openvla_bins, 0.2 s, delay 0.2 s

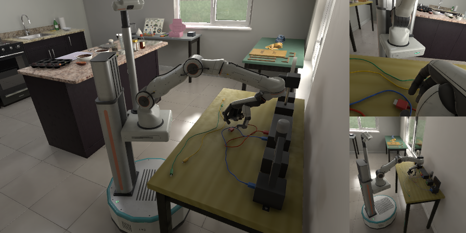R 317 55 1226, -27 94 19, -69 -33 65, 22, tips 24 36 155, 24 98 156, 9 62 105, -14 57 94, -30 55 85. Base. Camera 681, -4 -87 -49

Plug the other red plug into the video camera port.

120 137 124 128 128 128 27 128 128 128 128 125 128 128 128 128 128 128 128 128 128 128 128 128 128
